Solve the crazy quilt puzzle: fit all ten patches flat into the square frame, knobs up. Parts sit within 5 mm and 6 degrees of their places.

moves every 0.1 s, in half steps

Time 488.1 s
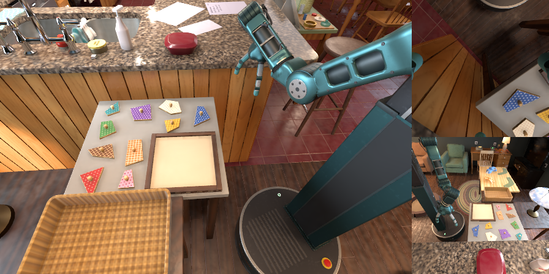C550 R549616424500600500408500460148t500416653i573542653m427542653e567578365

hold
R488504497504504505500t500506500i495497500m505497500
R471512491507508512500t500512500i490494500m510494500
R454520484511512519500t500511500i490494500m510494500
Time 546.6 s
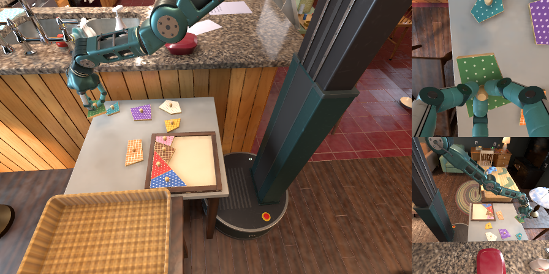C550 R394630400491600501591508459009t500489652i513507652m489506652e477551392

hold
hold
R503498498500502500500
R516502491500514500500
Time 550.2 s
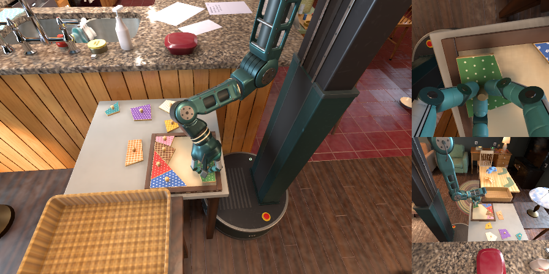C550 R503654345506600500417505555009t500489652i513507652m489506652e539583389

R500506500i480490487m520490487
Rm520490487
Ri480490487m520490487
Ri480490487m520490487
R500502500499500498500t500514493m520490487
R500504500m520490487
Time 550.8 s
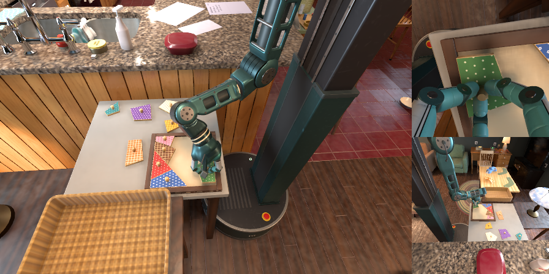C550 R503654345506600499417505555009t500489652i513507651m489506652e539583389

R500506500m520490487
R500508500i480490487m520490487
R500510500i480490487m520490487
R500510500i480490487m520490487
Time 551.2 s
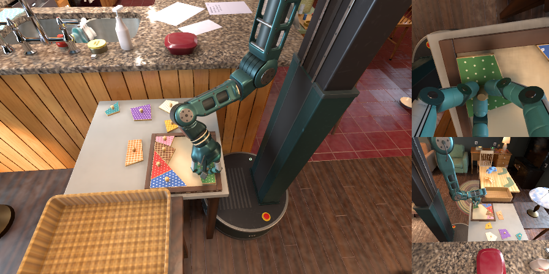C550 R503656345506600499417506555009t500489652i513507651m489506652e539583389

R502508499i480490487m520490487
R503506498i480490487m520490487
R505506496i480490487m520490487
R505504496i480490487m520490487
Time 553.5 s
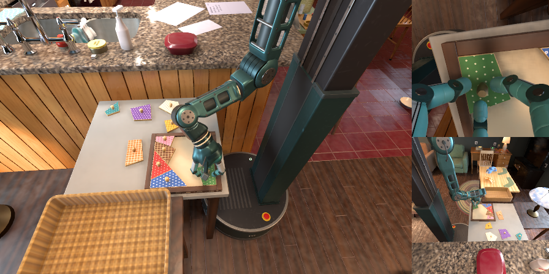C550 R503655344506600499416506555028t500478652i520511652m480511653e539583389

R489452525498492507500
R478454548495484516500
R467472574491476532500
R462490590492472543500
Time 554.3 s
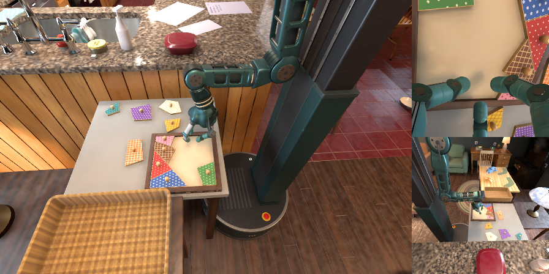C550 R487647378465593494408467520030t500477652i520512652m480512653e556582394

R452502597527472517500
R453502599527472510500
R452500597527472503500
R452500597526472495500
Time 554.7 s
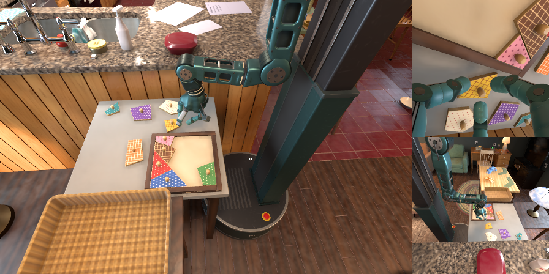C550 R477647399460592502408460494030t500477652i520512652m480512653e551583392

R451502598523472488500
R449502599520472483500
R448500598514470475500
R448500595508470467500
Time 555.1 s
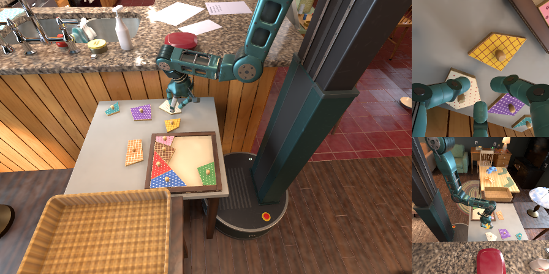C550 R468647418470595505408473472030t500477652i520512652m480512653e532582395

R456500582502474462500
R464500566496478458500
R472502550495482469500
R478504538497488482500
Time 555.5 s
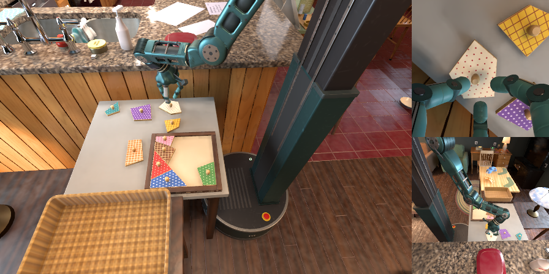C550 R460648434498600499411498455030t500477652i520512652m480512653e507574404

R491504522500494493500
hold
hold
hold
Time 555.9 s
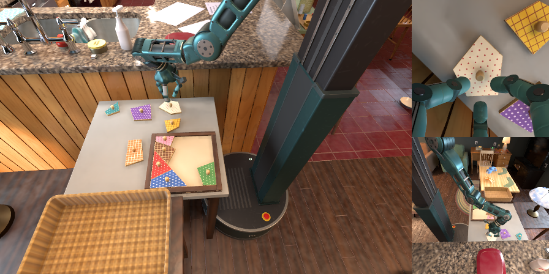C550 R459648436500600499411500454030t500477652i520512652m480512653e503572406

R500514500
R500528500
R500534500
R502536499t500502500i498499500m503498500
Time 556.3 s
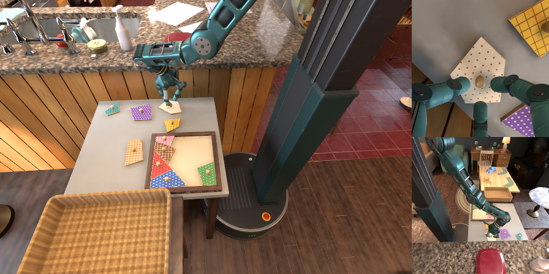C550 R459654436500600500411500454030t500477652i520512652m480512653e501570407

R500532500t500505500i497498500m505497500
R500526500
R500520500t500505500i496498500m505497499
R500514500t500505500i496498500m505497499
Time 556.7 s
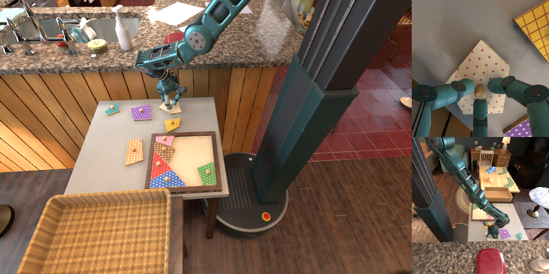C550 R459660435500600500411500454019t500482652i516510652m485508652e497567409

Rt500505500m505497500
Rt500505500i496498500
Rt500501500i496498500m499500500
Rt500499500i499499500
Rt500506497i493496496m509495495
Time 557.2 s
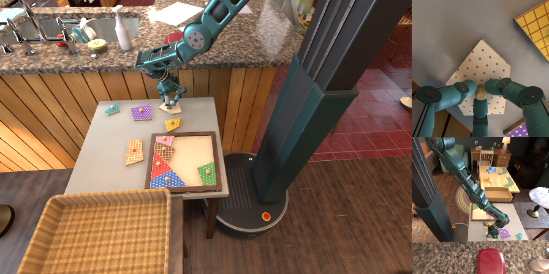C550 R459660435500600500411500454014t500485653i513508653m487507652e496567409

Rt500512494i488493492m515491492
hold
Ri487493492m514492492
Rt500511495i488493493
hold
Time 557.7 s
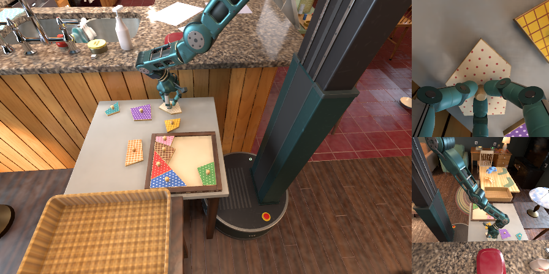C550 R459660436500600500411500454010t500487652i512507651m489506652e496567409

hold
R499480498
R499458496500496500500
R504446482500482500500t500512494i487492492m515492491
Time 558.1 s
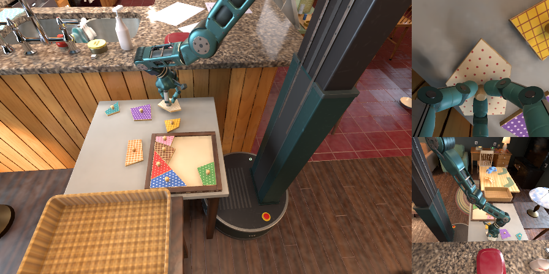C550 R459654435500600500413500451010t500487652i512507651m489506652e500570407

R510444466500468500500t500513493i485491491m517490490
R516460444502450499500t500515492i483490489m519489488
R518480427502436499500i482489489m520489488
R519494421500428500500
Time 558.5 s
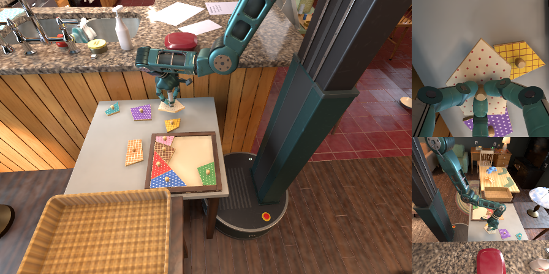C550 R462647422500600501439500421009t500487652i512507651m490506652e514578398

R519498421500426500500
R520500423499428498500
R520500423499428498500
R518500423498428501500
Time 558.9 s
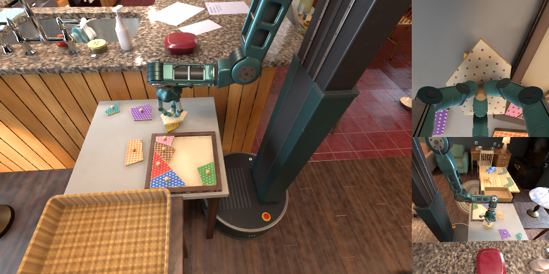C550 R466647407501600501484501401009t500487652i512507651m490506652e529582391

R518502423498430501500
R518502423498430501500
R518500423498428501500
R518500423498428501500
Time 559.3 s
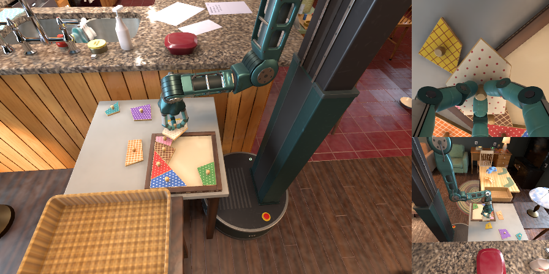C550 R471647387500600501545501410009t500487652i512507651m490506652e540583391

R518500423497430500500
R519500421499430498500i483489489m520489487
R520500423498428501500
R517500425497430500500
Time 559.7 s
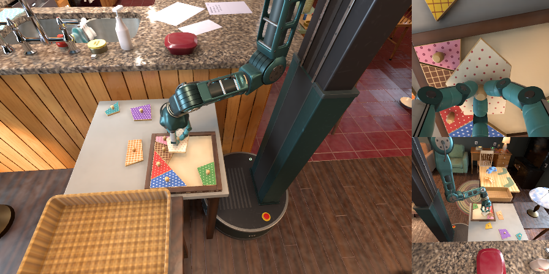C550 R475647370500600501585501447009t500487652i512507651m490506652e546583393

R517504428497434500500
R514512438497444500500
R511522450497456500500
R506530468497472500500
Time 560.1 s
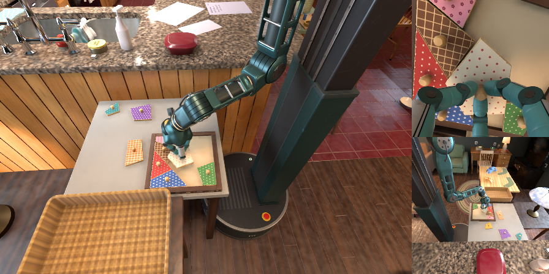C550 R478650358500600501599500484009t500487652i512507651m490506652e547583395

R503532488497488500500
R500520497i483489489m520490486
R500506500500500500500i484489489m520490486
Ri484489490m520490487
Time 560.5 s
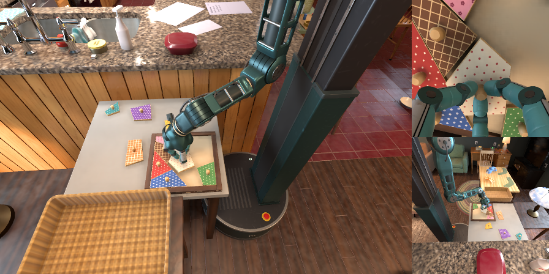C550 R478654357500600500599500487009t500487652i512507651m490506652e547583394

Ri484489490m520490487
Ri484489490m520490487
R499502498497504502500i484489490m520490487
R499506498495506504500i484489490m520490487
R502508499498504501500i484489490m520490487
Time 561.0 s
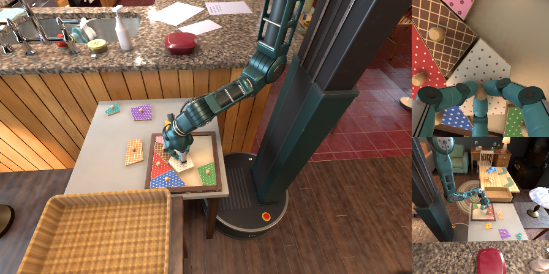C550 R478654357499600499599501485009t500487652i512507651m490506652e547583395

R500508500i484489490m520490487
R500508500i484489490m520490487
R500510500i484489490m520490487
R497510500i484489490m520490487
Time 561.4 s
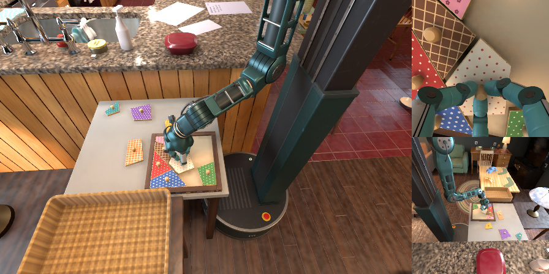C550 R478657357499600499599501484009t500487652i512507651m490506652e547583394

R494506499i484489490m521490487
R494504499i484489490m521490487
R494504499i484489490m521490487
Rt501516492i484489490m521490487
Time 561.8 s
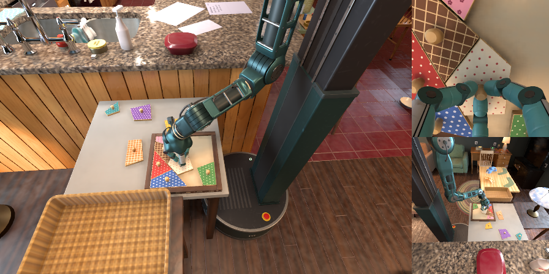C550 R477658357499600499599501484009t500487652i512507651m490506652e545583393

Rt501516492i484489490m521490487
R500502500t501516492i484488490m521490487
Rt501515491i484488489m521490486
Rt501515491i484488489m521490486
Rt501515491i484488489m521490486
Rt501512494i488491493m516493491
Rt500504498i496497498m506497497
Rt500499500i501500500m499500500
Rt500499500
Rt500498500i501501500m499501500
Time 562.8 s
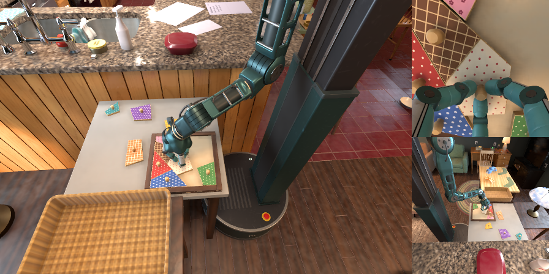C550 R477658356499600499599501484013t500486652i514508652m488507652e545583393

Rt500498500i502501500m498501500
Rt500495500i504502500m495503500
Ri505503500m494503500
Ri503502500
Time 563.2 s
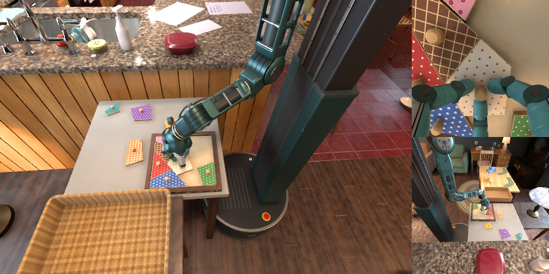C550 R477658356499600499599501484022t500481652i518510652m483510652e545583393

Rm498501500
R500496500t500496500i502501500m497502500
R500480500
R496464501
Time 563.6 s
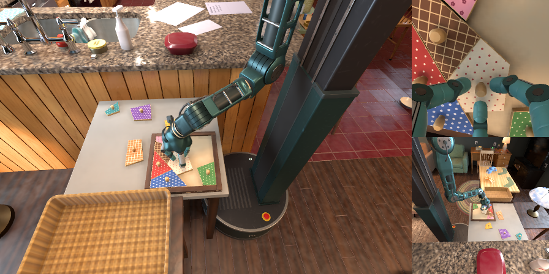C550 R477655356499600499599501484029t500477652i519511652m480511652e546583394

R479456505500498500500
R459456512500494500500
R434468518500490500500
R416482524502488499500
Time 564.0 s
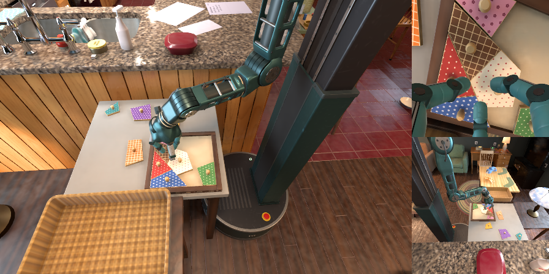C550 R466647360499600498599501489030t500477652i520511652m480512652e543583391

R407492526502488499500
R406498527501488502500
R407500526501486502500
R411500528502486499500
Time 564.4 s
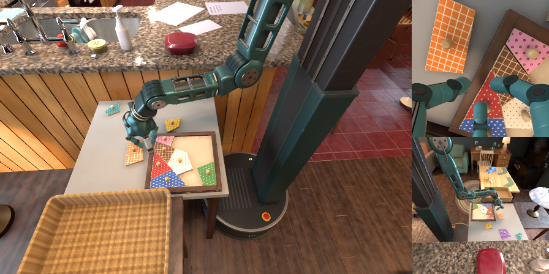C550 R445647365500600499600500499030t500477652i520511652m480512652e527581386

R421498524500488500500
R433500520501492502500
R451504514501494502500
R467506509501494502500
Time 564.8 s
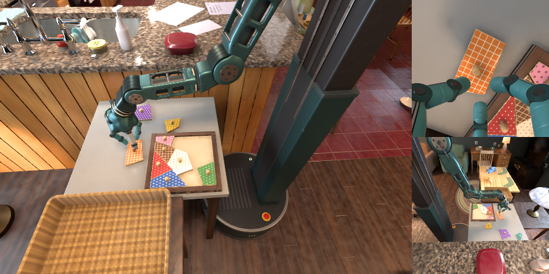C550 R432647369500600500600500506030t500477652i520511652m480512652e513577385

R484506505
hold
hold
hold
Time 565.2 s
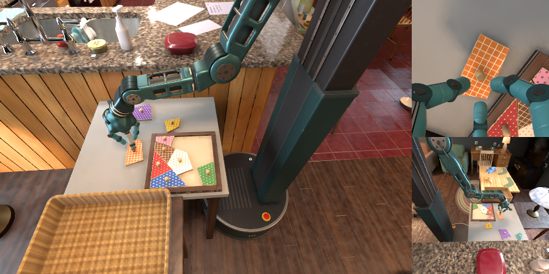C550 R430648370500600500600500507030t500477652i520511652m480512652e511576385

R500512500
R500526500
R500536500
R500538500t500502500i499499500m502499500
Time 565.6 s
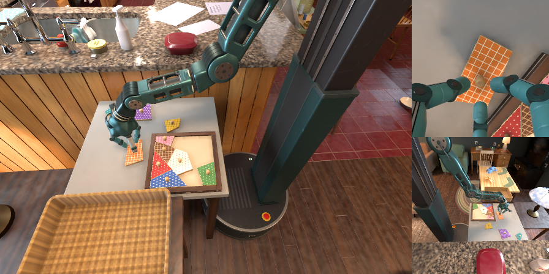C550 R430654370500600500600500507030t500477652i520511652m480512652e510576384

R500534500t500505500i497498500m504498500
R500526500
R500520500t500505500i497498500m504498500
R500514500t500505500i497498500m504498500
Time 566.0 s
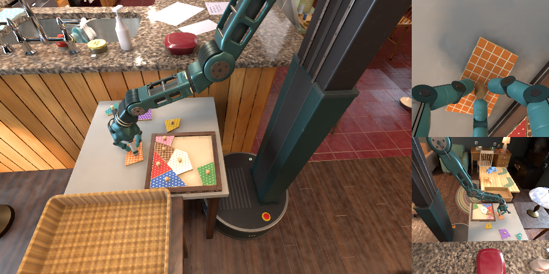C550 R430660370500600500600500507020t500483652i517510652m484509652e507575384

R500506500t500505500m504498500
Rt500505500i497498500m504498500
Rt500505500i497498500m504498500
Rt500505500i497498500m504498500
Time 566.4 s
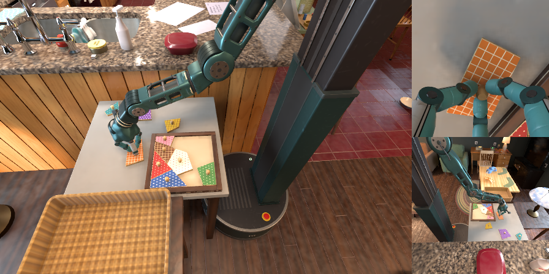C550 R430660370500600500600500507012t500488653i514508652m487507653e506574384

Rt500503499i498499499m503498498
Rt500508495i490494494m511494493
R500498500t500514491i483490489m518490488
R500480500t500515491i480489488m520489487
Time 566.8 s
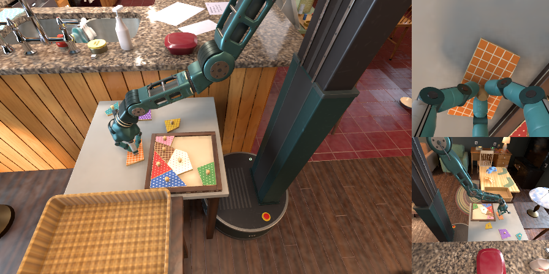C550 R430660370500600500600500507009t500489652i513508652m489507652e507574384

R503460500500502500500i481489488
R518446504500514500500
R538442507500528500500
R564460510499548498500
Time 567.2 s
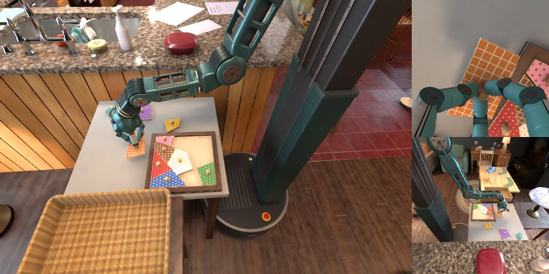C550 R436648371499600500600501491009t500490652i513507651m489506652e515578385

R583482516499564498500
R592494517502570499500
R592498517502572499500
R590502518500572500500
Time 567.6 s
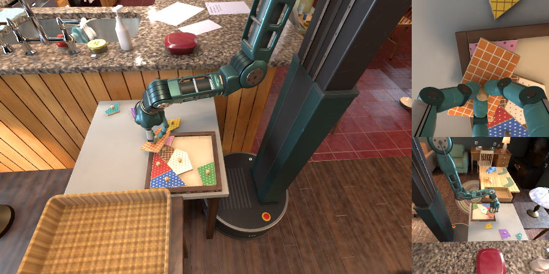C550 R456646374499600499581500442009t500490652i513507651m489506652e531582387

R593502519500572497500
R593502519500572497500
R592502517502572499500
R592502517500570497500
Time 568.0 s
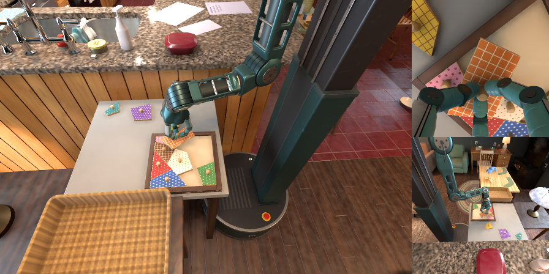C550 R476647378499600500540500408009t500490652i513507651m489506652e542583391

R586504516500566497500
R572514514500556497500m519490488
R555524511500544497500
R535532507500526497500
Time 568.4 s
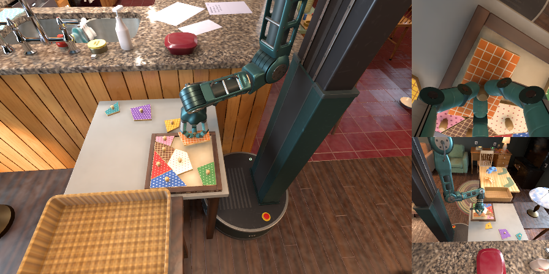C550 R491650381499600500503500400009t500490652i513507651m489506652e549583395

R514532502500510497500
R503518500
R500506500
Rm519491488
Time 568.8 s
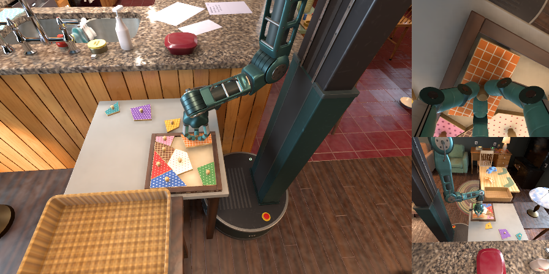C550 R492654381500600500500500400009t500490652i513507651m489506652e549583395

hold
R500500500500502500500m519491488
R498502501500504500500m519491488
R498504504500506500500m519491488
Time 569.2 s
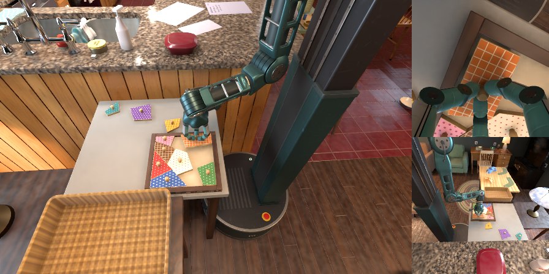C550 R492654382500600500498500400009t500490652i513507651m489506652e548583395

R498506504m519491488
R500508503m519491489
R501510502m519491489
R500510500m519491489
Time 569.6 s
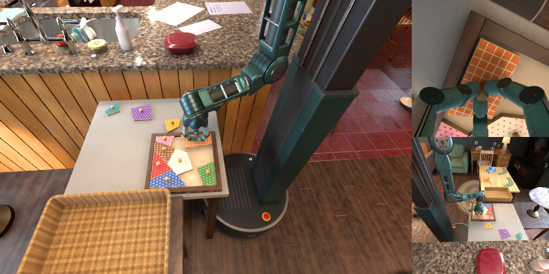C550 R492656382500600500497500400009t500490652i513507651m489506652e548583394

R501508502i481489488m519491489
R504508505m519491488
R506506505m519491488
R505502504m519491488
